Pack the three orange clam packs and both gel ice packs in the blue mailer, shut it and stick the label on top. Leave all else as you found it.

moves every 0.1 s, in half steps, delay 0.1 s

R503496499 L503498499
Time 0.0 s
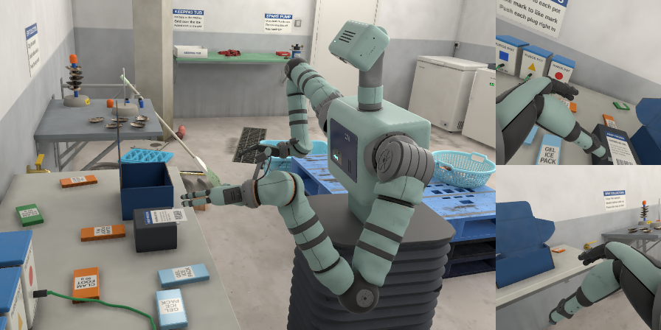C521 R512645636438545436422474557081t513490603i518589604m503590605e551565673 L478615494441538571578501563081t513510603i518411604m503411605e568655459

Lm500501500
Li498500500m500516499
Li496500500m500537488
Li496500500m501547468
Li497500500m502536463
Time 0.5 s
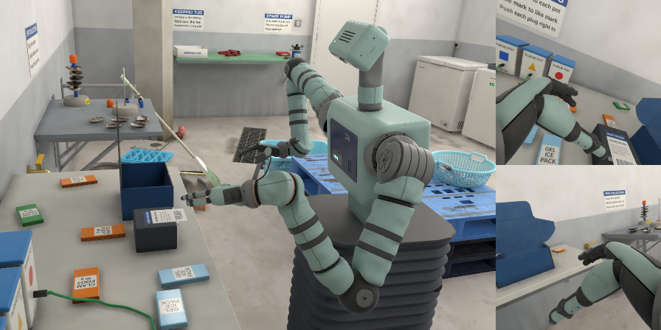C521 R512645636438545436422474557081t513490603i518589604m503590605e551565673 L478615494441538571578501563069t513510603i515411604m504447593e568655459

Lm501517472
hold
Lm500502494
Lm500500496
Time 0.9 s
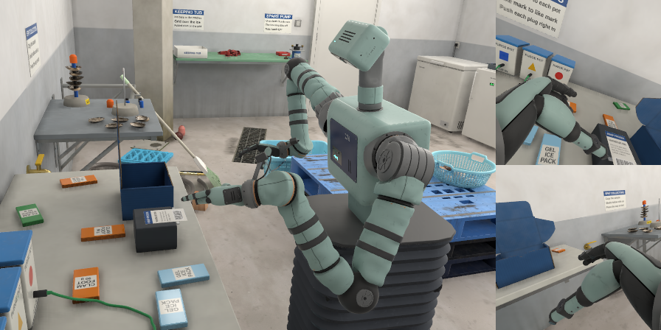C521 R512645636438545436422474557081t513490603i518589604m503590605e551565673 L478615494441538571578501563060t513511603i513411604m505464565e568655459

Rm500499500
Ri498500500m500484499
Ri496500500m500463488
Ri496500500m501453468
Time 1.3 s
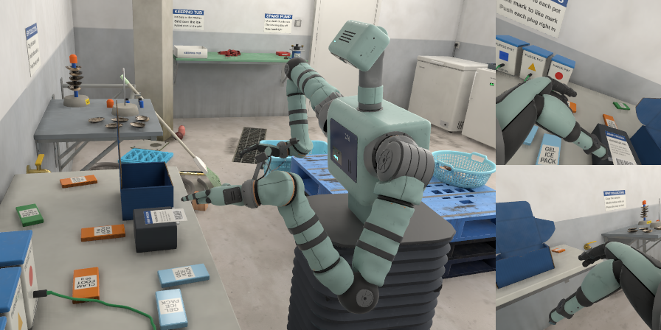C521 R512645636438545436422474557078t513490603i516589604m503572603e551565673 L478615494441538571578501563061t513511603i513411604m505463563e568655459

Ri497500500m502464463
Rm501483472
hold
Rm500498494
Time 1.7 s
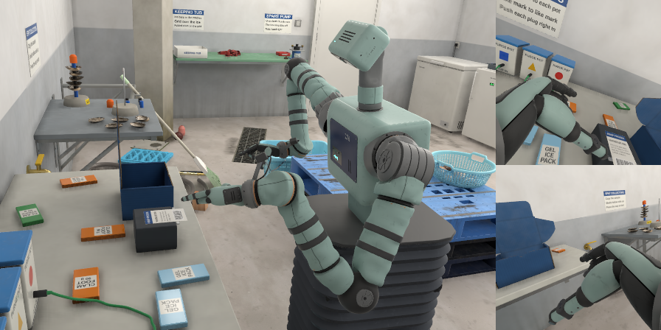C521 R512645636438545436422474557061t513489603i513589604m505537567e551565673 L478615494441538571578501563061t513511603i513411604m505463563e568655459

Rm500500496
B502499496
B508496484
B517492469
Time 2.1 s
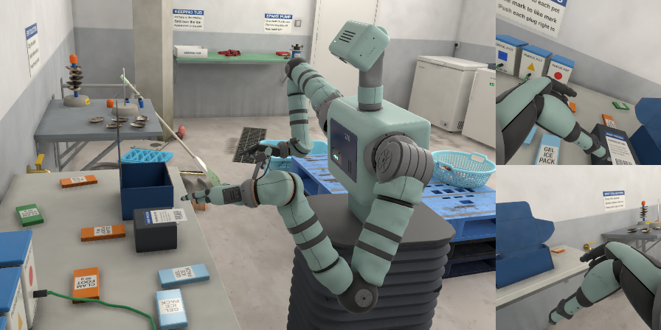C521 R513644638437545437423473559061t513489603i513589604m505537563e552565675 L476615496443538573579501561061t513511603i513411604m505463563e565655460

B524488455
B529484443
B533482435
L501496503 B536481431
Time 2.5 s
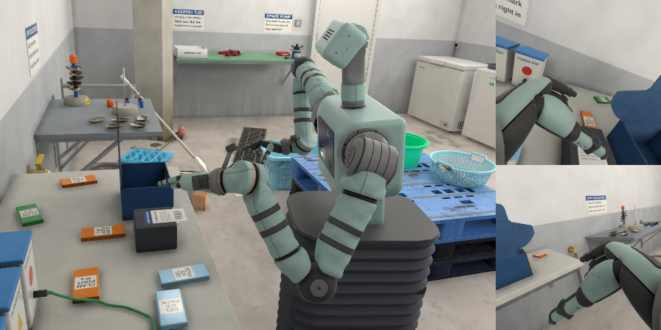C521 R515645655427545449434474570061t513489603i513589604m505537563e560565685 L455615521456538581588501548061t513511603i513411604m505463563e538655471

B535481432
B533482435
B529484442
B524487453
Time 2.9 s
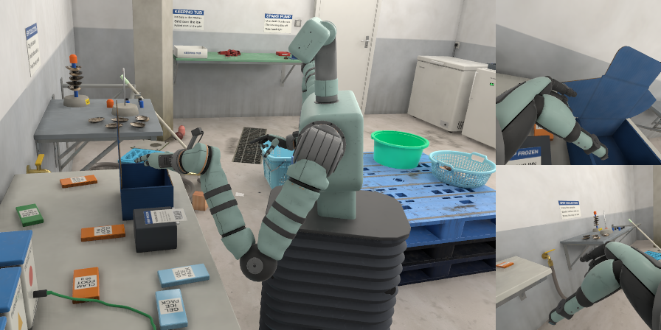C521 R522645675419545464449474582061t513489603i513589604m505537563e572565695 L437615556473538588596501529061t513511603i513411604m505463563e508655490

B517491467
B510495482
hold
hold
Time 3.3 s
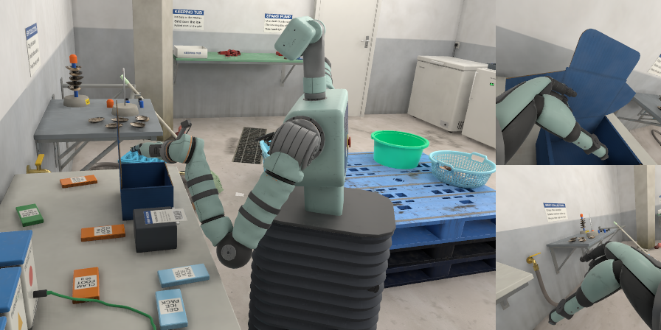C521 R525645681416545469455474585061t513489603i513589604m505537563e577565698 L432615568478538590597501523061t513511603i513411604m505463563e499655497

hold
hold
hold
hold
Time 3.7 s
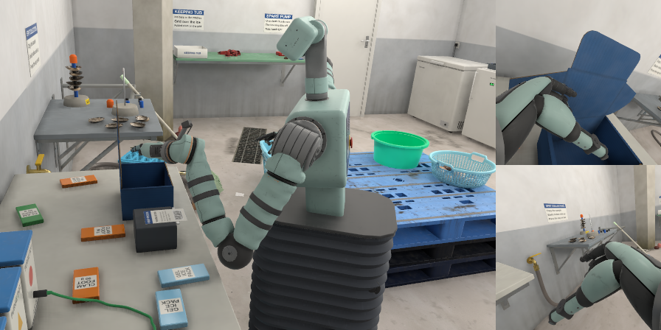C521 R525645681416545469455474585061t513489603i513589604m505537563e577565697 L433615567478538590597501523061t513511603i513411604m505463563e499655497

hold
hold
L508502468498500499500
L513508440495500498500
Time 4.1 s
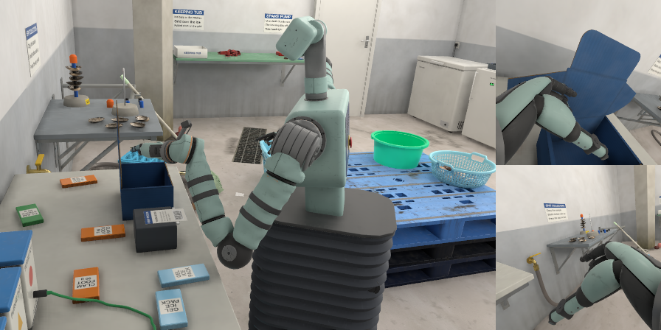C521 R525645681416545469454474585061t513489603i513589604m505537563e577565698 L433616565478539590597501523061t513511603i513411604m505463563e500655495

L517518418495502498500
L519526403495502498500
L521530400495500498500
L521532400495500498500
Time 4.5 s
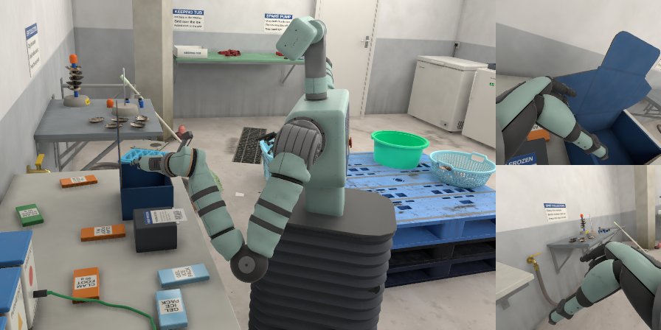C521 R525645681416545469454474585061t513489603i513589604m505537563e577565698 L436620548480543588597500522061t513511603i513411604m505463563e508654482

L521534400495502498500e582482434
L521534400496502498500e583480445
L521534400496500498500e580476452
L521536400495500496500e574474461
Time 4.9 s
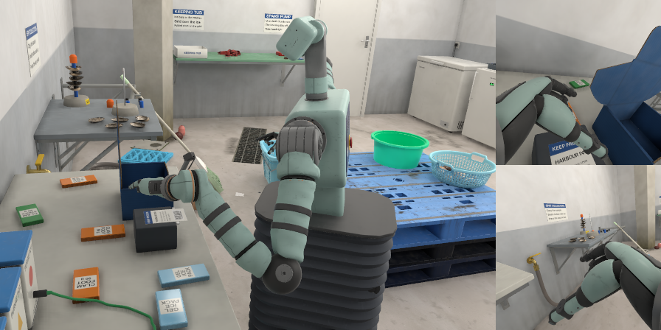C521 R525645681416545469454474585061t513489603i513589604m505537563e577565698 L441630523481546587598499522061t513511603i513411604m505463563e530648464

L520536402495500498500e567474468
L522534402493500497500e562474475
L526534402491498496500e555474479
L528534403488498497500e553476484
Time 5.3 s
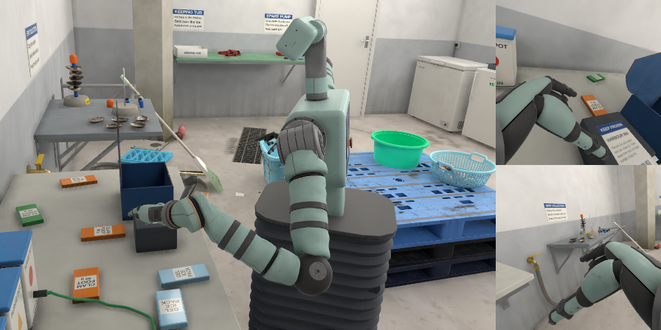C521 R525645681416545469454474585061t513489603i513589604m505537563e577565697 L445638501482551584598498522061t513511603i513411604m505463563e544642458

L535532406485496495500e551476488
L542528409480494496500e554476491
L543528408482496496500e550478496
L541530407486498498500e542482499
